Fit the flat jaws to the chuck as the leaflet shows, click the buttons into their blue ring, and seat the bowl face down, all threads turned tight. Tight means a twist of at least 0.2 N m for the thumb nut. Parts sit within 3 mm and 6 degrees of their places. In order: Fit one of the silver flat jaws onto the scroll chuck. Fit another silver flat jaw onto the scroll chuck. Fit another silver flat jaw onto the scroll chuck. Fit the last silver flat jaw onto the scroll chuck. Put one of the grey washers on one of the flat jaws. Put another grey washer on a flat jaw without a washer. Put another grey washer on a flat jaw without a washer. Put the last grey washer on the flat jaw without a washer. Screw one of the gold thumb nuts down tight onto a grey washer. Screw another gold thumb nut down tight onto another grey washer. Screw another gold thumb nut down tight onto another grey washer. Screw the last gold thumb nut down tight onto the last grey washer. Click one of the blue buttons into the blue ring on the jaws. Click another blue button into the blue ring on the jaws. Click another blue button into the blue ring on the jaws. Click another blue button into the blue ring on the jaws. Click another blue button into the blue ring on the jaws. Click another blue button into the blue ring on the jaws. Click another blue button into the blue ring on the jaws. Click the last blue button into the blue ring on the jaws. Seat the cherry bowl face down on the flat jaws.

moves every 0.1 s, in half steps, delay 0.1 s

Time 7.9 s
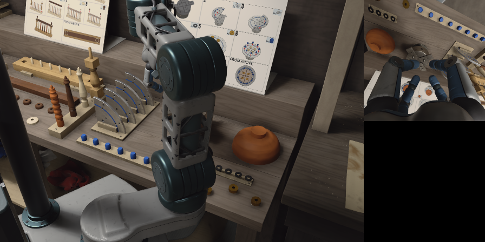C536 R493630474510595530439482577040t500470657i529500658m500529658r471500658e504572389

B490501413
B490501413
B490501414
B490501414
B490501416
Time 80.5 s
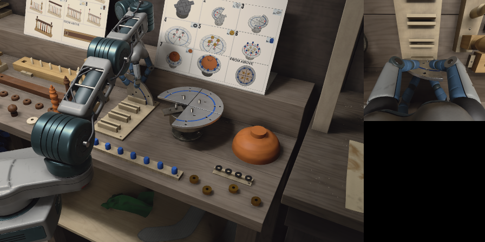C536 R456668544500600500469500595039t500471657i529500658m500529658r471500658e450612479

hold
Rt500505500i495500500m500495500r505500500
hold
Rt500505500i495500500m500495500r505500500
Rt500505500i495500500m500494500r505500500
Rt500505500i495500500m500495500r505500500
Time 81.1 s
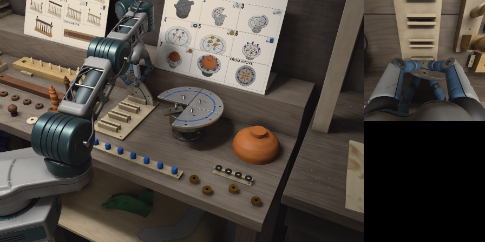C536 R456668544500600500469500595029t500476657i524500658m500524658r475500658e450612479

Rt500505500i495500500m500494500r505500500
Rt500505500i495500500m500494500r505500500
Rt500505500i495500500m500494500r505500500
Rt500505500i495500500m500494500r505500500
Rt500499500i497500500m500500499r505500500
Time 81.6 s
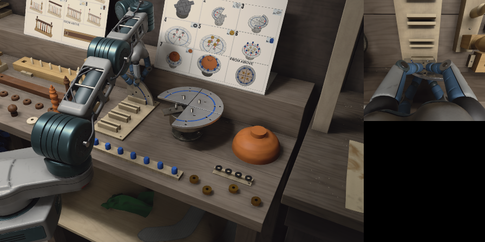C536 R456668544500600500469500595015t500483658i518500658m500517659r482500658e450612479

Rt500509495i486500493m500485492r514500493
Rt500519489i473500483m500471482r526500483
Rt500526484i464500473m500463473r535500473
Rt500524485
Ri466500475m500465474r533500475
Re495500489
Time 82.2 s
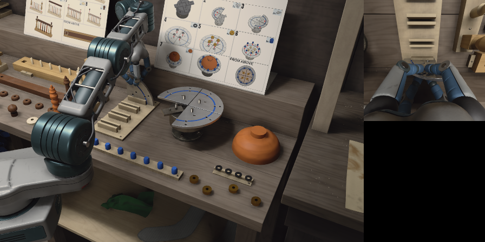C536 R456668544500600500469500595009t500486656i514500657m500514657r486500657e450612479

Re490500481
Re488500480
Re486502482
Re486502484
Re486502486
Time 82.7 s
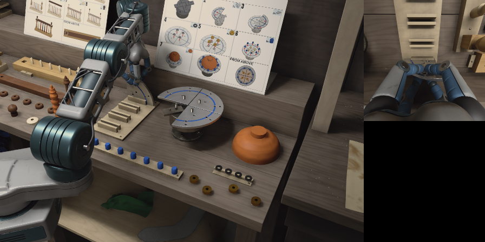C536 R456668544499600500469500595009t500486656i514500657m500514657r486500657e448612476

Re483504490
Re483506494
R500490500
R500470500e481474494
R500442500
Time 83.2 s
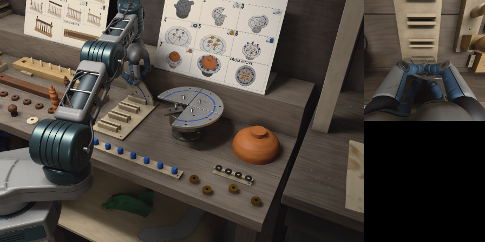C536 R456668544500600500469500595009t500486656i514500657m500514657r486500657e446611474

R500412498
R509392495500502498500
R516388488500506498500e468410500
R519394474502516498500e455416490
R526412453508538497500e461432457
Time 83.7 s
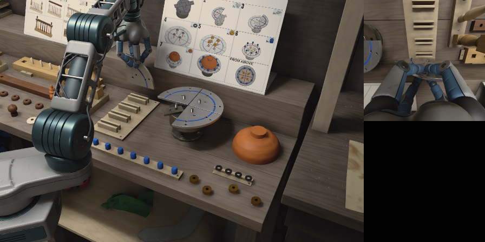C536 R459647542500600501471499596009t500486656i514500657m500514657r486500657e440590473

R538434436517560496500e486452418
R546464423525574495500e496456387
R537480428531578496500
R528490435533578498500
R528494437536576503500
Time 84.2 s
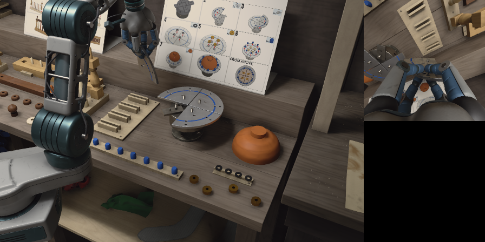C536 R467632528508598516522482596009t500486656i514500657m500514657r486500657e435576451

R528496437539572507500
R524498439543570511500
R524500441545570514500
R523502444546568516500
R521504446550564520500
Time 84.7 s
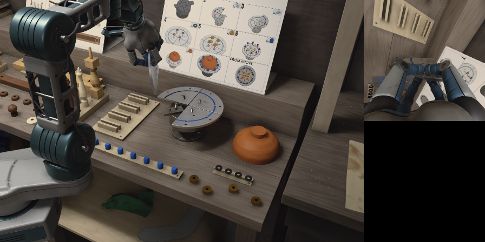C536 R475632513521589541576459550009t500486656i514500657m500514657r486500657e431572421

R521508446553560525500
R521510446555558527500
R518510450557554529500
R518512452558550534500e471506440
R518514454560546536500e478502451
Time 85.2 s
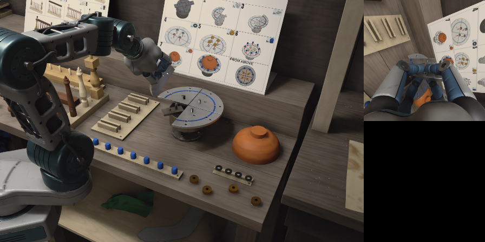C536 R481634500532569565594471484009t500486656i514500657m500514657r486500657e422573398

R516518456562542538500e491496461
R513522459564538538500t500522486r533500475e507490475
R511526463565532541500e527488495
R508530467567526541500e548492516
R505532476564520536500e572506533
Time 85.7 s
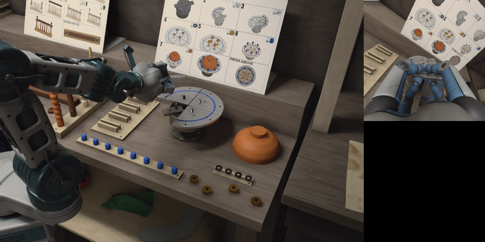C536 R485639489541540582582524448009t500486656i514500657m500514657r486500657e422572390

R500534484560516532500e595530546
R500538488550510522500
R502544488539506513500
R502548488532502504500
R498550488524500501500e540626501
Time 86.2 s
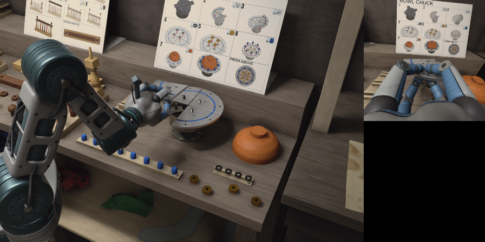C536 R485648485545511589563566460009t500486656i514500657m500514657r486500657e444582400

R495548491514500498500e505598495
R495534495e495564491
R496516498502498498500
R498504500
hold
